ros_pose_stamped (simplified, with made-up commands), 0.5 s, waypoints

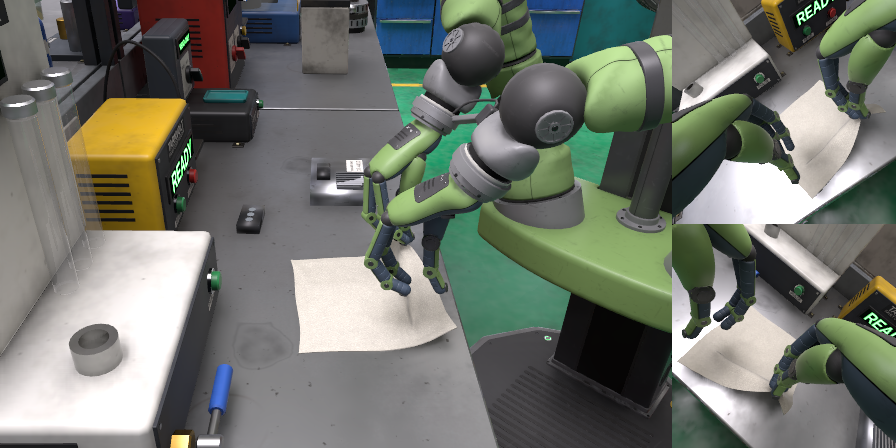R 544 -149 68, -3 10 -99, 87 -48 -8, 0, tips 15 33 146, 23 41 144, 6 44 144. L 628 -50 82, -10 3 -99, -59 80 8, 26, tips 15 -22 147, 24 -63 144, 6 -63 144. Camera 1117 272 503, -62 -59 -51, -70 72 2
right_pose: {position: {x: 0.5435, y: -0.1487, z: 0.0685}, orientation: {x: -0.861, y: -0.505, z: -0.011, w: 0.051}}
right_gripper: {position: 0.0000}
right_thumb: {thumb_x: 0.0147, thumb_y: 0.0332, thumb_z: 0.1460}
right_index: {index_x: 0.0230, index_y: 0.0411, index_z: 0.1442}
right_middle: {middle_x: 0.0064, middle_y: 0.0439, middle_z: 0.1439}
left_pose: {position: {x: 0.6280, y: -0.0501, z: 0.0824}, orientation: {x: 0.312, y: -0.949, z: -0.028, w: 0.045}}
left_gripper: {position: 0.0258}
left_thumb: {thumb_x: 0.0152, thumb_y: -0.0221, thumb_z: 0.1465}
left_index: {index_x: 0.0244, index_y: -0.0628, index_z: 0.1438}
left_middle: {middle_x: 0.0060, middle_y: -0.0630, middle_z: 0.1437}

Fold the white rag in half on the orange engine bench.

right_pose: {position: {x: 0.5142, y: -0.1318, z: 0.0277}, orientation: {x: -0.859, y: -0.509, z: -0.016, w: 0.039}}
right_gripper: {position: 0.0002}
right_thumb: {thumb_x: 0.0159, thumb_y: 0.0466, thumb_z: 0.1450}
right_index: {index_x: 0.0205, index_y: 0.0336, index_z: 0.1405}
right_middle: {middle_x: 0.0060, middle_y: 0.0390, middle_z: 0.1416}
left_pose: {position: {x: 0.5874, y: -0.0298, z: 0.0611}, orientation: {x: 0.319, y: -0.947, z: -0.017, w: 0.042}}
left_gripper: {position: 0.0292}
left_thumb: {thumb_x: 0.0151, thumb_y: -0.0183, thumb_z: 0.1465}
left_index: {index_x: 0.0238, index_y: -0.0631, index_z: 0.1440}
left_middle: {middle_x: 0.0058, middle_y: -0.0626, middle_z: 0.1438}
